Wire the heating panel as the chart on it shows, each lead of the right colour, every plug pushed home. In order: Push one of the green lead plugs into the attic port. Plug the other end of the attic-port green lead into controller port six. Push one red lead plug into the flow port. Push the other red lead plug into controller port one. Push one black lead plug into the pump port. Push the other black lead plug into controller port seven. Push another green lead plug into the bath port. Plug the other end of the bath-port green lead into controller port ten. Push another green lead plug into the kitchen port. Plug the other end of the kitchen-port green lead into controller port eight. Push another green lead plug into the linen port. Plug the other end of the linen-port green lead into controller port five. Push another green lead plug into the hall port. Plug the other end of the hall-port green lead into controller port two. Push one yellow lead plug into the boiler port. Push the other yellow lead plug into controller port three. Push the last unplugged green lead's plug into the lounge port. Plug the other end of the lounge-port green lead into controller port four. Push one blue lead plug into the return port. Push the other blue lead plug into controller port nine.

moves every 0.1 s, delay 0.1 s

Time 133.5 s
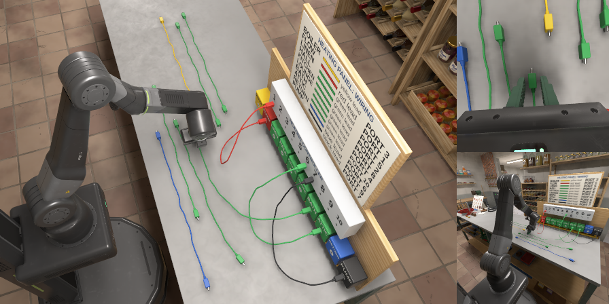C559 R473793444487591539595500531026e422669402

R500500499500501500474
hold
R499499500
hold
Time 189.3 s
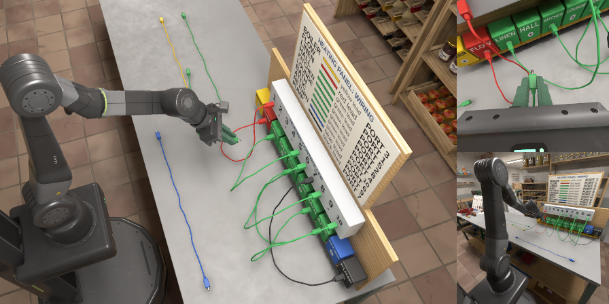C559 R509758416561579506510500400013e403658389

R536528486499482502500
R534525492499485502500
R536523500499490501500
R534518506500495500500
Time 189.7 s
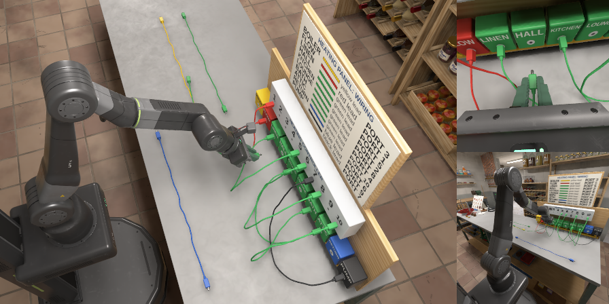C559 R526770412557580519531500405013e420665391

R527512508501498498500
R518506506501499496500
R507502503
R501500501
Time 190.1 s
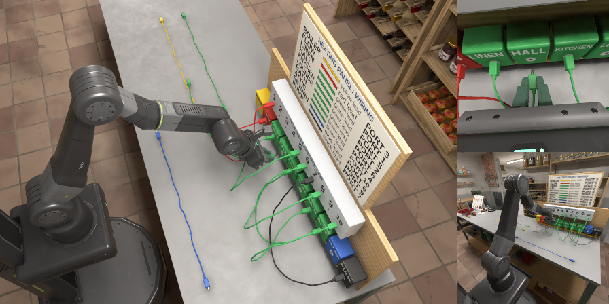C559 R534774415559578521533500406013e428670393

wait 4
R499499500
R499499501
hold
hold
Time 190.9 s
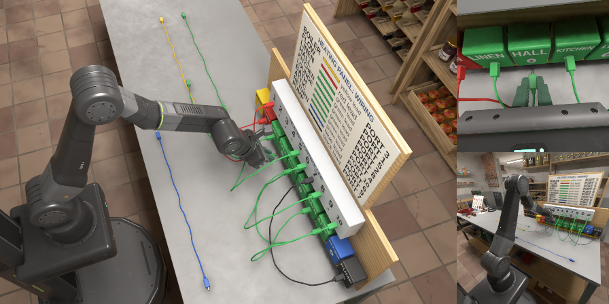C559 R534774415559578521533500406013e428670393

hold
R504499501
R509499503
R509500503
R507499503
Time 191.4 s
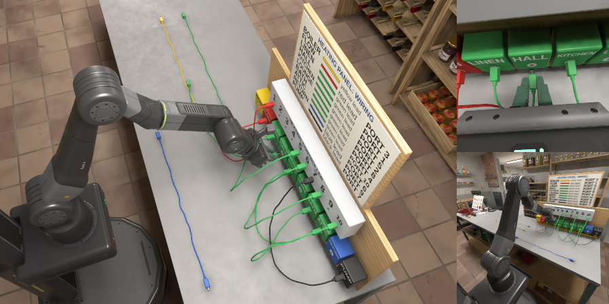C559 R537774416559578521533500406013e430672394

R506499502
R505499502
R506500502
R507500503501500499500
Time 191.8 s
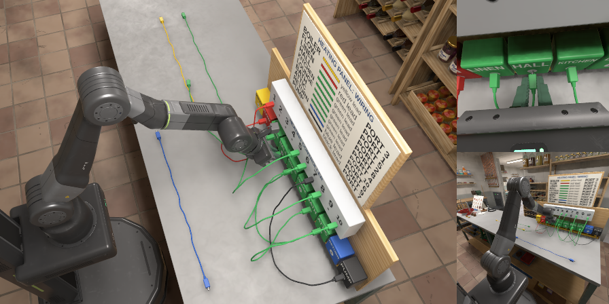C559 R539773417558579521533500406013e432673394

R509500503501500498500
R510500504
hold
hold
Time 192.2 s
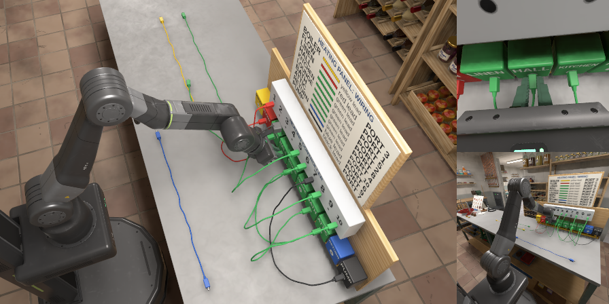C559 R541774417558579521533501406013e433673395

R502500501
R500500500500500499513
R499500500500500500500
hold
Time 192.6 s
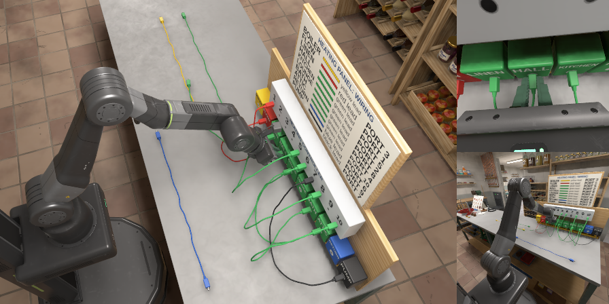C559 R541774417558579521533500406013e432673395

hold
hold
hold
R498497499
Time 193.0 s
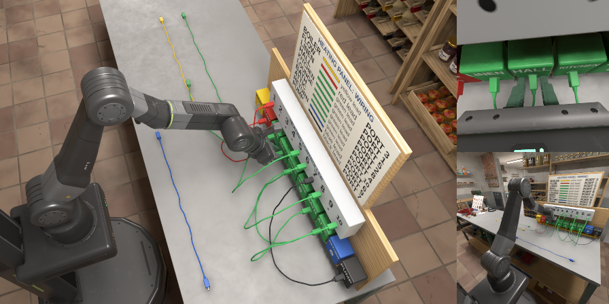C559 R541774417559578521533501406026e432673395

R495492498
R490485497
R480476494
R469469494500499500500
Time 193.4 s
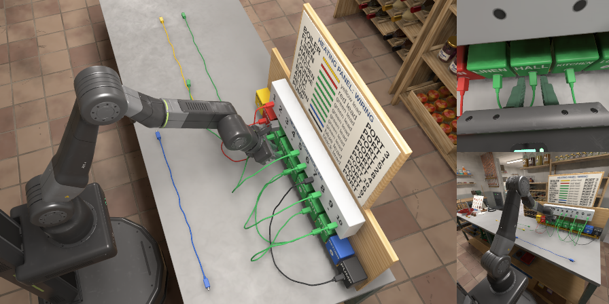C559 R536768416559578521533501406026e426669393

R457466500499495501500
R449467509499491502500
R446469517499488502500
R445473522499487502500
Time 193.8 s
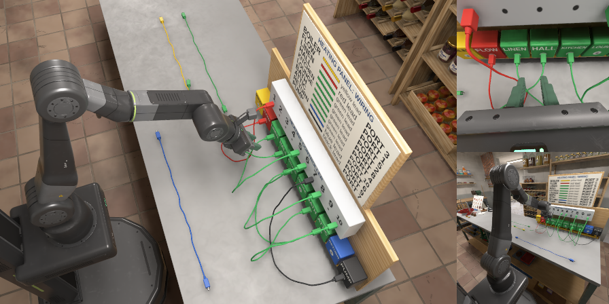C559 R516754419555579527544500410026e406659387

R448480532499484503500
R452488541498481503500
R461499551497479503500
R468508558497477504500
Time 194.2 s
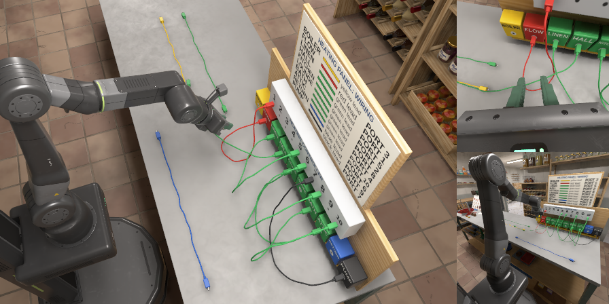C559 R494749439542583538569499427026e394655386

R473513561497477504500
R474514561498477503500
R473513560498477502500
R473513559497477502500
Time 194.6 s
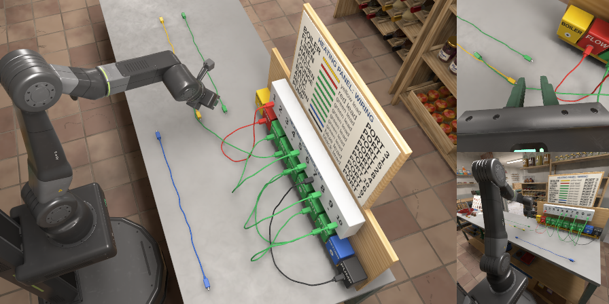C559 R484754461526585545587500450026e398658395

R473513559497476502500
R473513559497476502500
R473513559496477501500
R473514559496477501500
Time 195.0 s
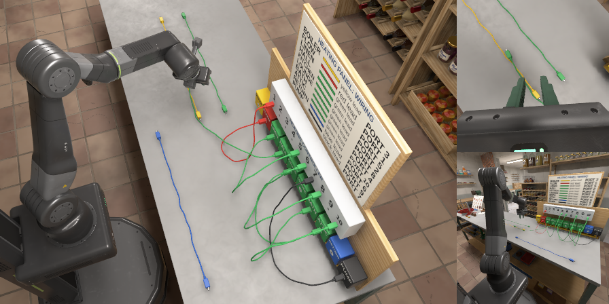C559 R471760490506589545599499487026e404664409

R474516557497477500500
R476520551497478500500
R482529536498483500500
R490536520499488500500
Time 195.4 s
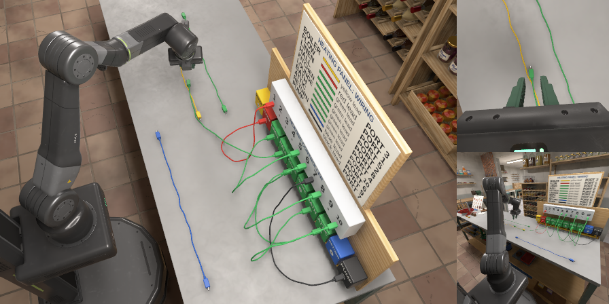C559 R463771510494591541599500516026e408673425

R495532508500493500500
R498523501500497500500
R499511498
R500503498500499500500
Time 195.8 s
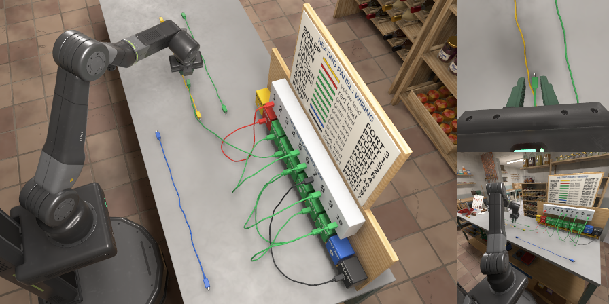C559 R462780511492591540598500521026e411678430

hold
hold
R499499499
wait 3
R500499498
hold
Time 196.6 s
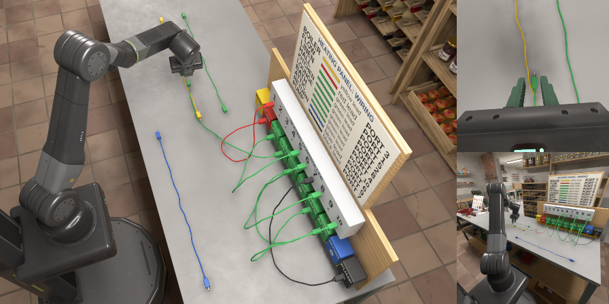C559 R462780511491591540598500521026e411678430

hold
hold
R500505498500503500500
R501512496500505500500
R501518496500505500500
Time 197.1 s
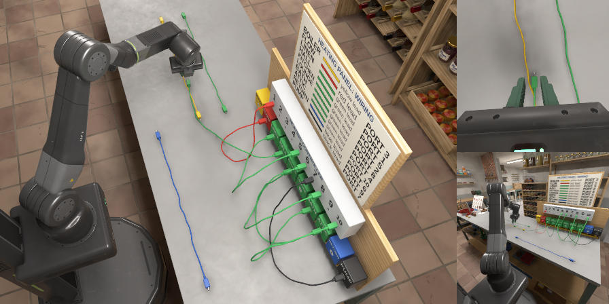C559 R462783510493591540598500518026e411678431

R501519496500505500500
R500518497
R500513498
R499509499
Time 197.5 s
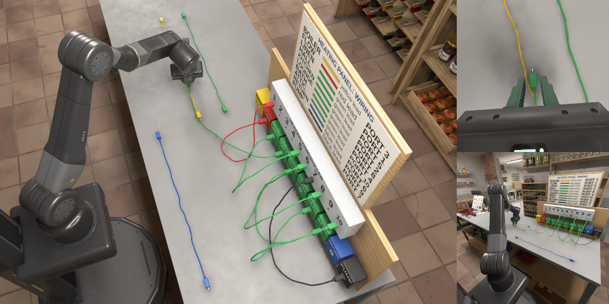C559 R463791509494591540599500513026e413681433

R499506499
hold
hold
R500499499500501500474
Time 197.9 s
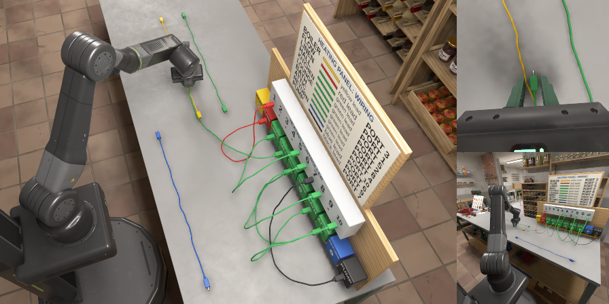C559 R463793509494591540599500513026e413681434

hold
hold
hold
hold
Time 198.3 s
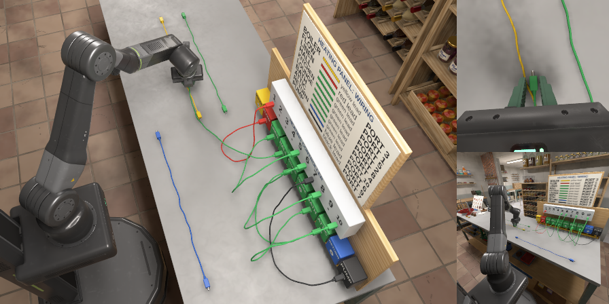C559 R463793509495591540599500512013e413682434

hold
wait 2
R499499498501500499517
hold
hold
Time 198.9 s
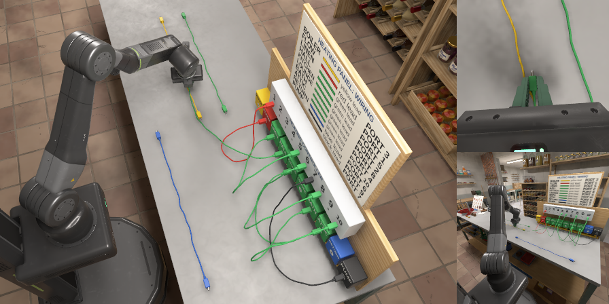C559 R462793509495591541599499512027e413681433

R500499500
hold
hold
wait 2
R500491499
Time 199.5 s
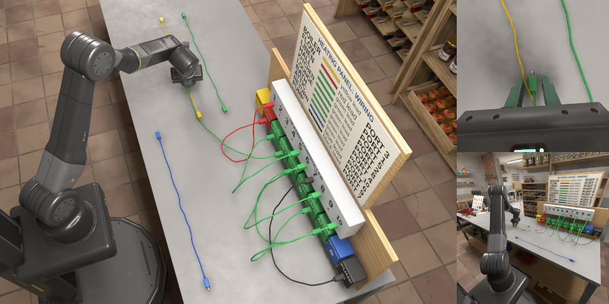C559 R463793509495591541599499512030e413681434

R500483499
R499477498
R499475498499499501500
R500478499
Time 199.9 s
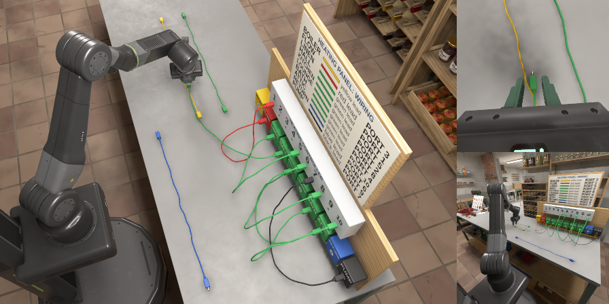C559 R462784509495591540599500513030e411678430

R500485499500500500500
R500492499
hold
hold
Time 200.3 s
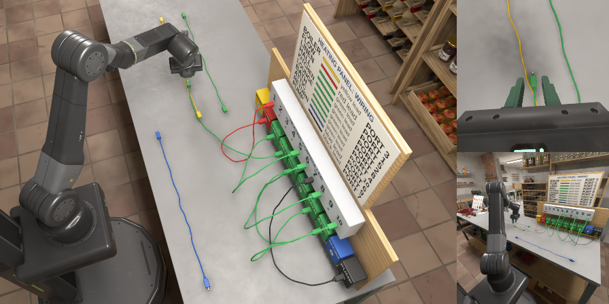C559 R463780509495591540599500513030e410677429

R499499498
R499499498500500500496
R499505498
R499513497
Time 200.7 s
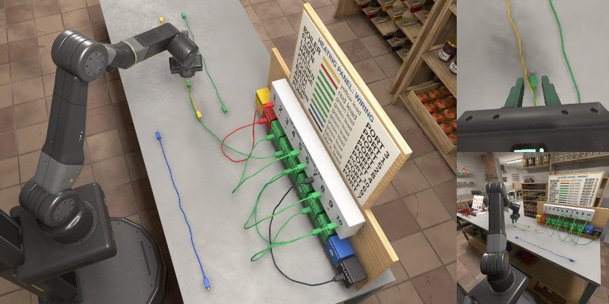C559 R463781509495591540599500513030e410677429

R499518496
R500518496
R500516497
R499514498
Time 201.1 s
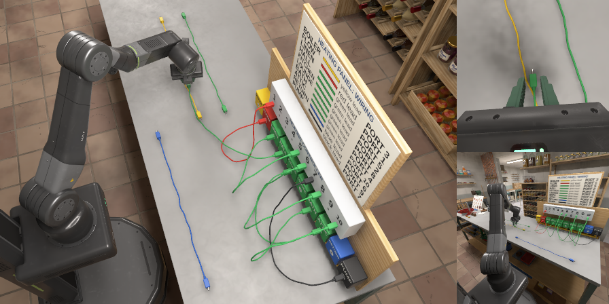C559 R463789508495591540599500513026e412680432

R499510499
R500505499
R500502499
hold
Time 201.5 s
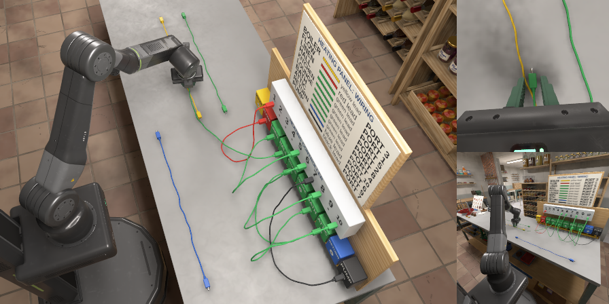C559 R463793508495591540599500513026e413681433

hold
R499499499500501500474
hold
hold
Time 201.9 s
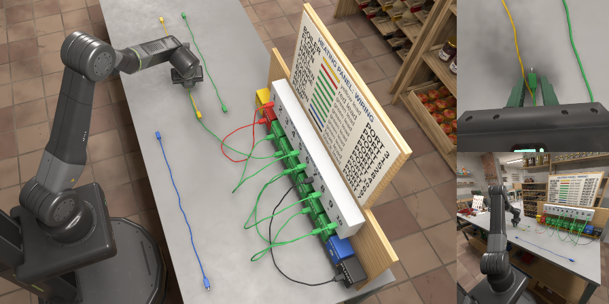C559 R463793508495591540599500512014e413681433

hold
hold
hold
hold
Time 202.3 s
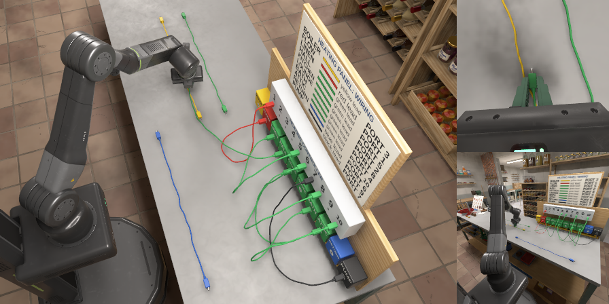C559 R463793508495591540599500512013e413681433

hold
hold
R495487497502501500500
R491474493503503500500
R489464480503507500500
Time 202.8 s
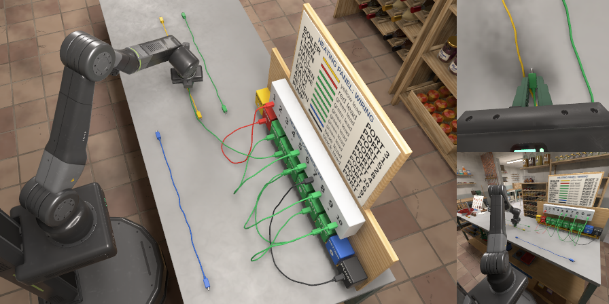C559 R462789507495591542599500511013e411677430

R490464467503511500500
R494472453502514500500
R498483444501515500500
R502489440500516500500
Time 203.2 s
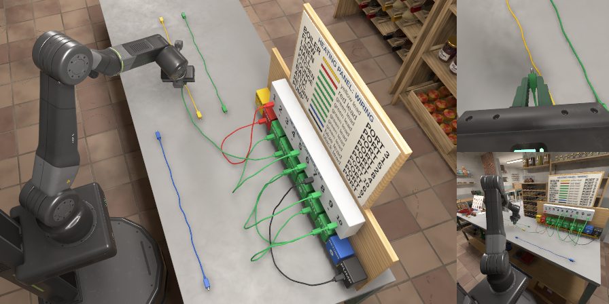C559 R458776491503589545600500493013e402665413

R504489439499516500500
R509487440499516500500
R513485441500517500500
R517483442500517500500
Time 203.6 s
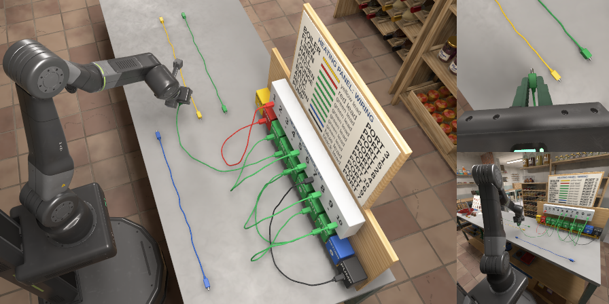C559 R461771466514589543595500469013e395657397

R519482443499516500500
R520483443499516500500
R520483443499517500500
R520482443499517500500
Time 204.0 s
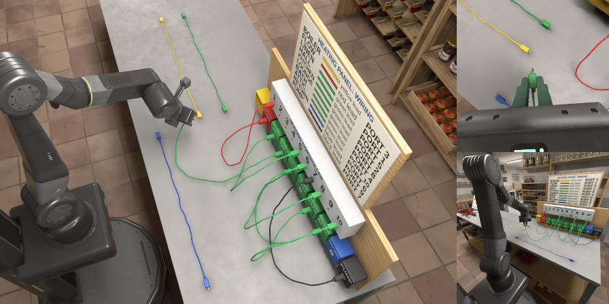C559 R470763438525589538583500444013e389654384

R521481444499517500500
R526480448499518500500
R531477456500519500500
R541472478500518500500
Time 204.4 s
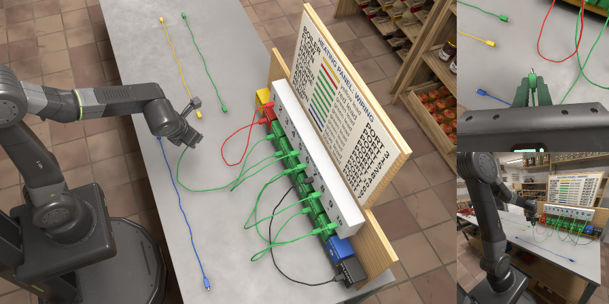C559 R479756418533589531568501427013e385653378

R548469500499518500500
R552469514499517500500
R551470518500516499500
R552477518500514499500
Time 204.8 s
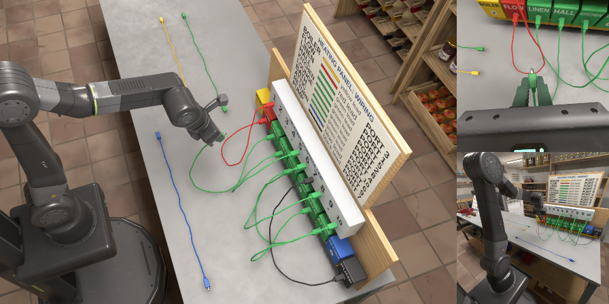C559 R500742418539590521547501411013e396655384

R553485518500511499500
R548497517500507499500
R540506514
R529508510
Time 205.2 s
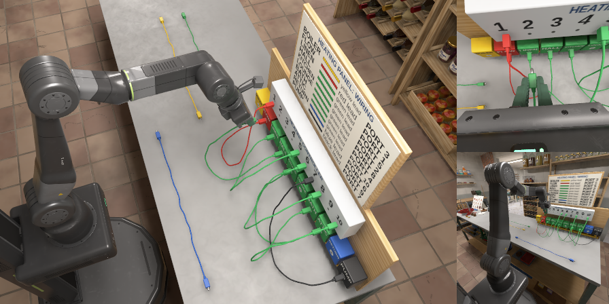C559 R524739426542589515533500406013e413662392

R520506506
R509503503
R502501501
hold
